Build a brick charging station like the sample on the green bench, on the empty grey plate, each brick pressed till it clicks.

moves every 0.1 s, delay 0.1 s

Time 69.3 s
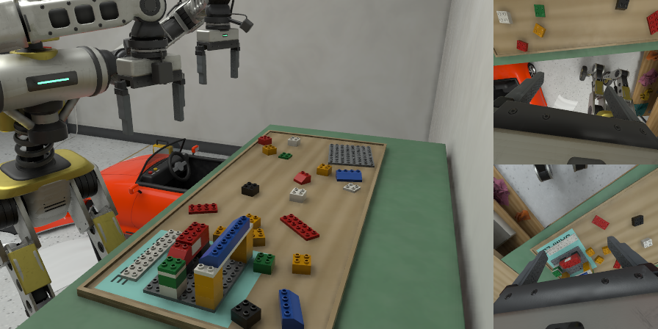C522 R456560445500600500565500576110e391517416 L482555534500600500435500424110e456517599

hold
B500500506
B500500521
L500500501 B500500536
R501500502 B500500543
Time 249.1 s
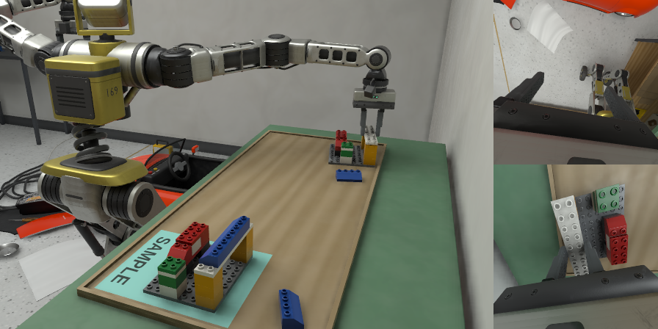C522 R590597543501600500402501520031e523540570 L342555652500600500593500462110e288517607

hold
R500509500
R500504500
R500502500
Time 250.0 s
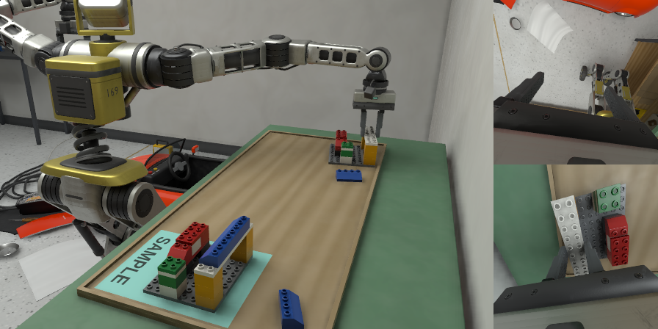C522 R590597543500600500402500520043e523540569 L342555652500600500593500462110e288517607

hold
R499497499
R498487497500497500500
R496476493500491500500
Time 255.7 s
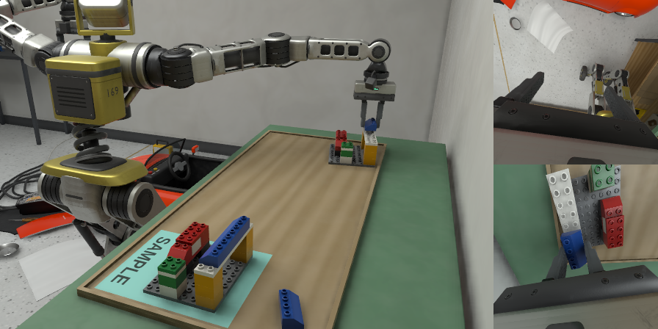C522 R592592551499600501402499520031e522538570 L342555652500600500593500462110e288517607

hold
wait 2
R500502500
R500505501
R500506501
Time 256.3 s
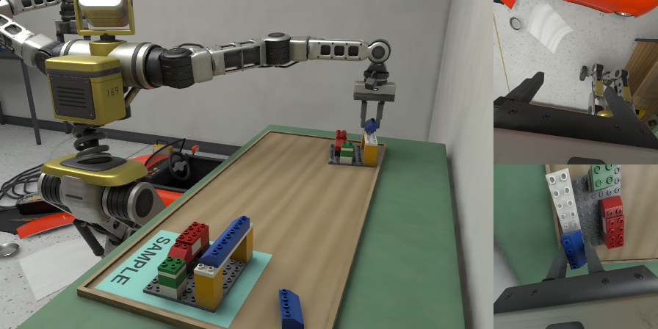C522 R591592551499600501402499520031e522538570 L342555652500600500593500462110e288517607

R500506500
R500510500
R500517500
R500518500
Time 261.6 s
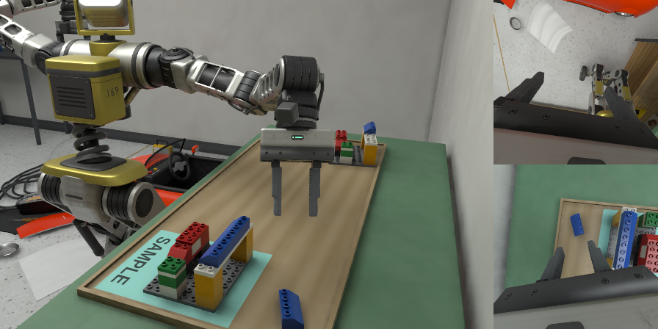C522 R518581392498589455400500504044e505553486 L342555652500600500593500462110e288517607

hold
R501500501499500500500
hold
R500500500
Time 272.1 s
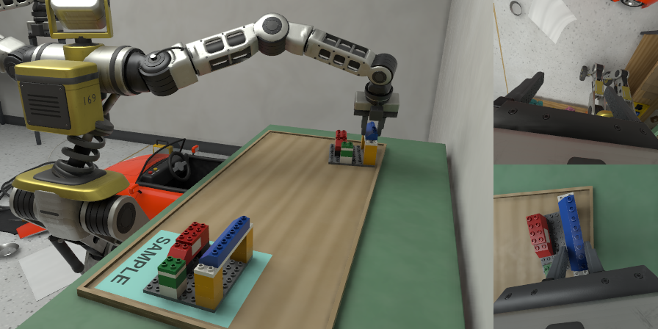C522 R588593537509589545598500480031e517525531 L329555627500600500594500466110e277517579

R500516502
R501517502
hold
R500509501
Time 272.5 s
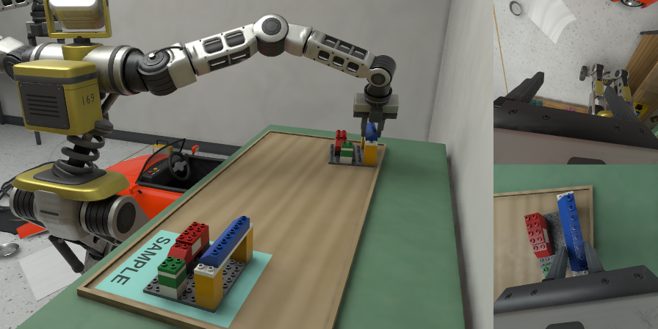C522 R588594537510589545598499480031e517526531 L328555626500600500594500466110e277517579

R500504499
R500503499
R500503500
hold
hold
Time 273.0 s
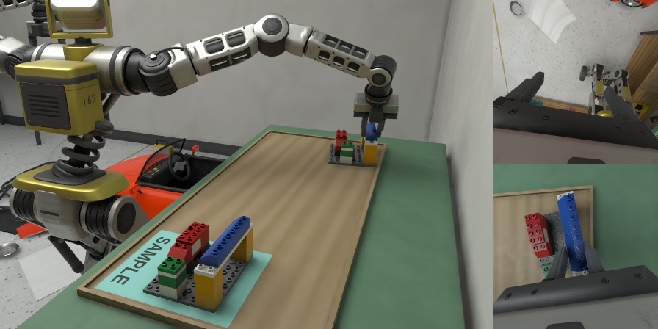C522 R588594537510589545598500480031e517525531 L329555627500600500594500466110e277517579

R500503500500500501513
hold
R500502500
hold
R500492500
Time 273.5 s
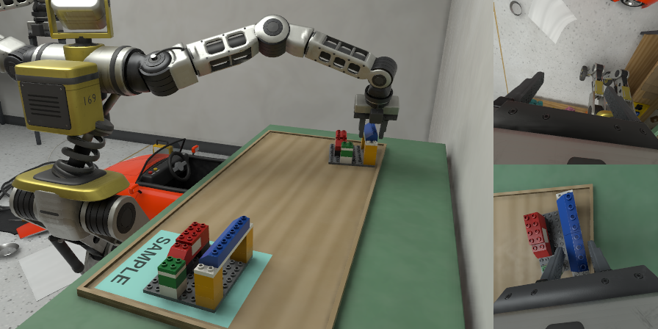C522 R588594537509589545598500480044e517526531 L329555627500600500594500466110e277517579

R500480500
R502476498
R505484495
R505495494
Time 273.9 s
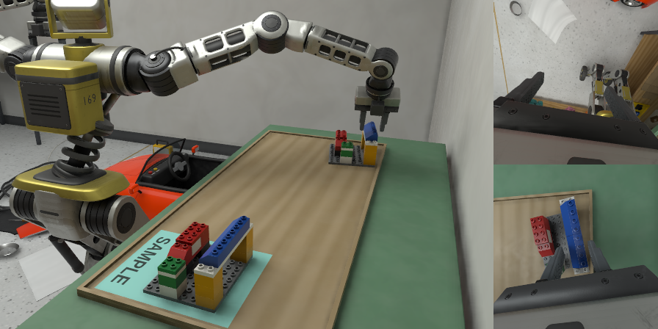C522 R589587536509589545598500480044e516524530 L329555627500600500594500466110e277517579

R503500496
hold
hold
R500500500500500500460
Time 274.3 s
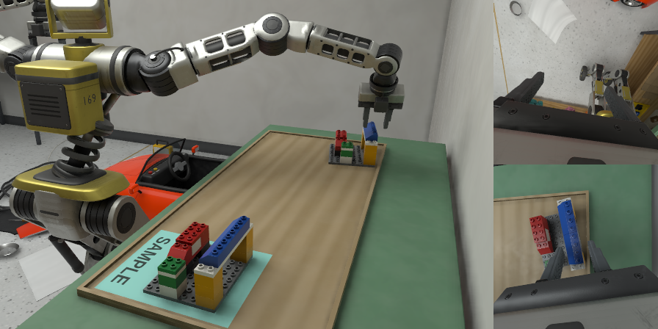C522 R590586535509589545598500480044e517525529 L329555627500600500594500466110e277517579

R500500500500500500460
R500500500500500500465
hold
R500502500
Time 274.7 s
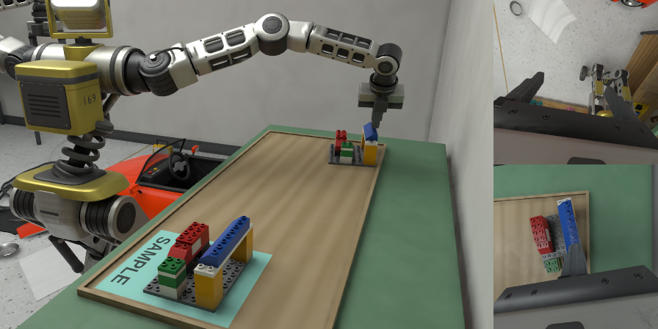C522 R590586535509589545598500480000e517525529 L329555627500600500594500466110e277517579

R500505500
R500507500
R500507501
R500508501
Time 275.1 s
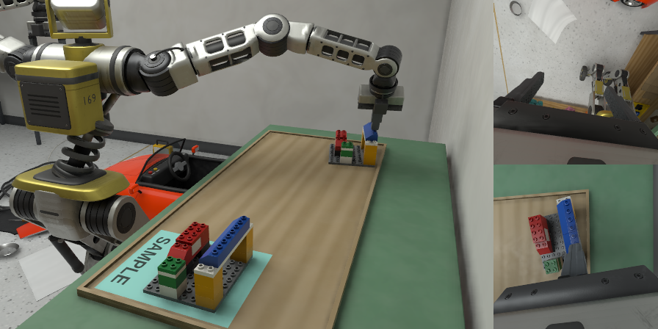C522 R590588535509589545598500480000e517525529 L329555627500600500594500466110e277517579

R500510502
R501513502
R501513502
R500510502
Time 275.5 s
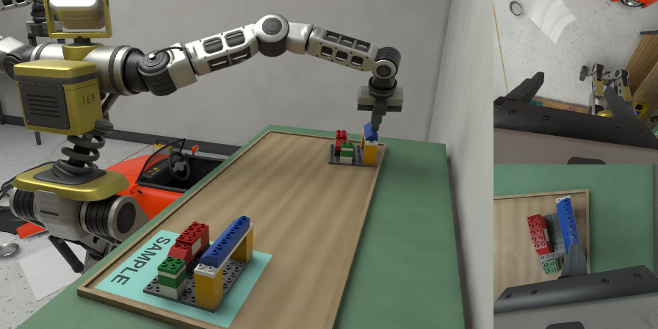C522 R590589535510589545598499480000e517526529 L328555626500600500594500466110e277517579

R500505500
R500500500
R500496500
R500492500501500500540
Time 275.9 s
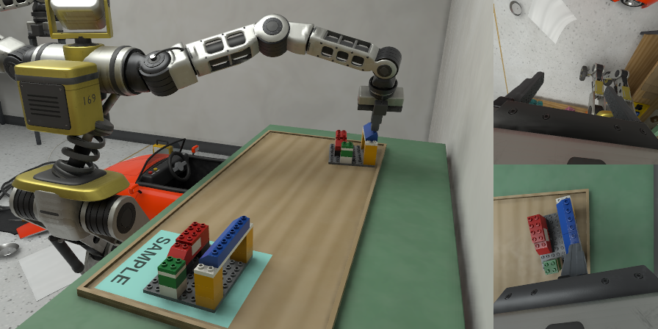C522 R590588535509589545598500480000e517525529 L329555627500600500594500466110e277517579

R500490500501500500540
R500492500500500500525
R500496500
R500498500
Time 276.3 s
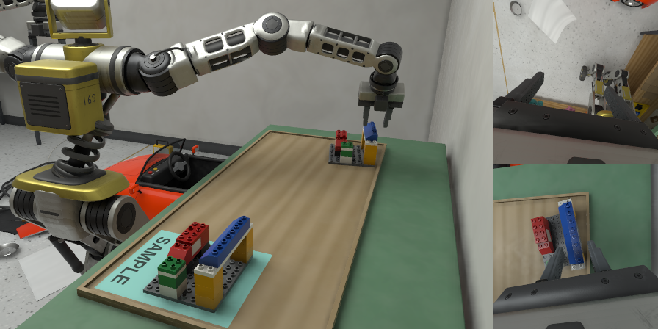C522 R590585535509589545598500480044e517524528 L329555627500600500594500466110e277517579

hold
hold
hold
R491490500500500500540
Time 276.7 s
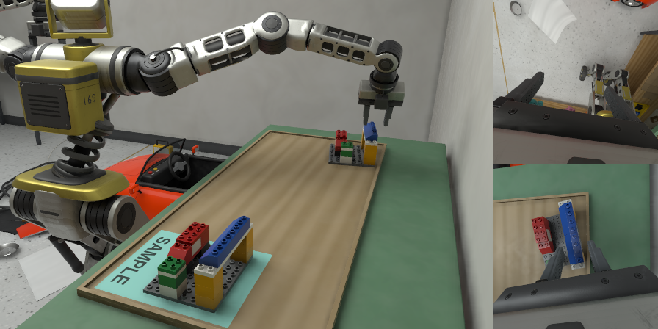C522 R590585535509589545598500480044e517524528 L329555627500600500594500466110e277517579

R481480499500500500540
R473471498500500499540
R470470497500500500526
R471473497
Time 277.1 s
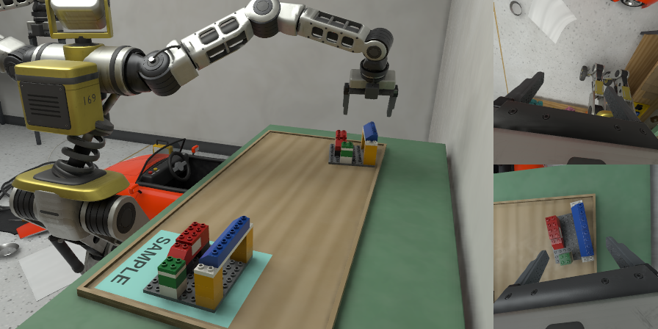C522 R582576534510589545598500480110e512514533 L329555627500600500594500466110e277517579

R475480498
R484491499
R493499500
R498502499
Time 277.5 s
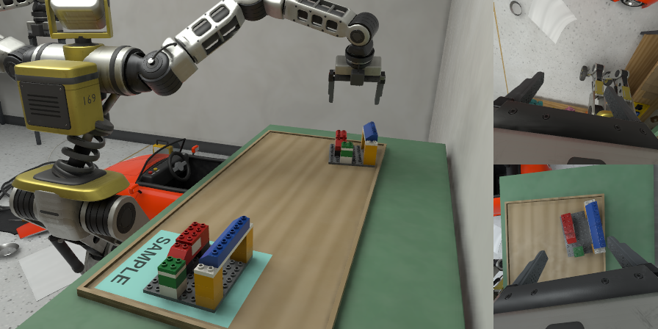C522 R573569534510589545598500480110e504504538 L329555627500600500594500466110e277517579

hold
hold
hold
hold
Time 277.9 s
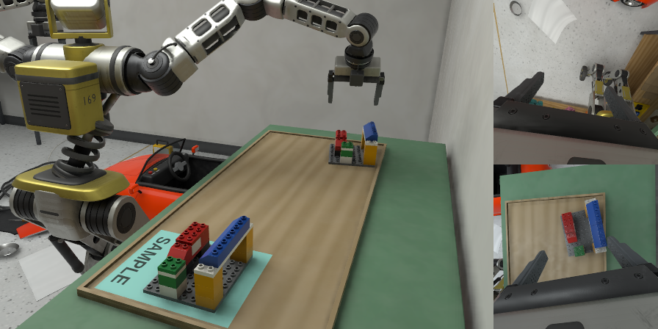C522 R573569533509589545598500480110e504504538 L329555627500600500594500466110e277517579

hold
hold
hold
hold
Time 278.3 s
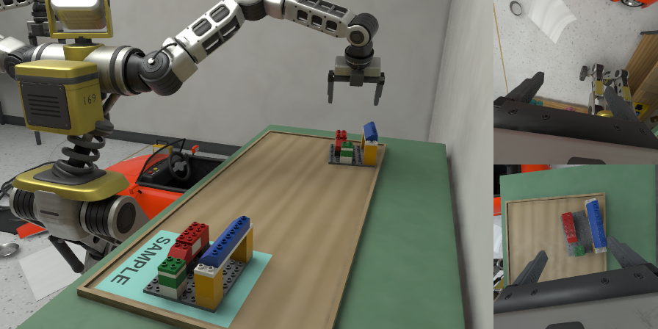C522 R573569533509589545598500480110e504504538 L329555627500600500594500466110e277517579

done
